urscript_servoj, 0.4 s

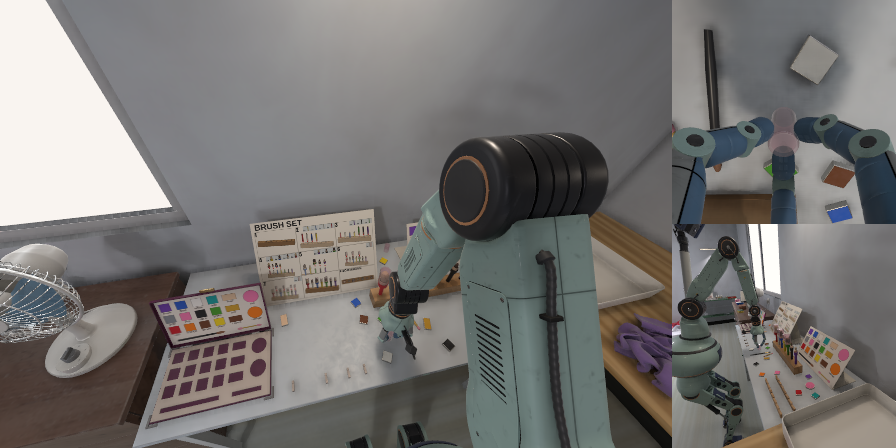R joints 5 26 136 5 10 -70, 308 -28 21, 0 0 -100, 50 86 0, 17, tips 0 -17 146, 15 9 146, -14 7 146. Torso joints 255. Base. Camera 56 193 730, 73 -15 -67, -20 -98 0
servoj([0.0840, 0.4459, 2.3671, 0.0917, 0.1760, -1.2151])
rq_move(224)
set_thumb([0.000, -0.017, 0.146])
set_index([0.015, 0.009, 0.146])
set_middle([-0.014, 0.007, 0.146])
set_torso([0.255])
set_base([0.000, 0.000, 0.0000])

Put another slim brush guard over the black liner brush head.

servoj([0.0846, 0.3788, 2.3735, 0.0690, 0.2370, -1.1924])
rq_move(251)
set_thumb([0.000, -0.007, 0.142])
set_index([0.002, 0.001, 0.140])
set_middle([-0.001, 0.000, 0.139])
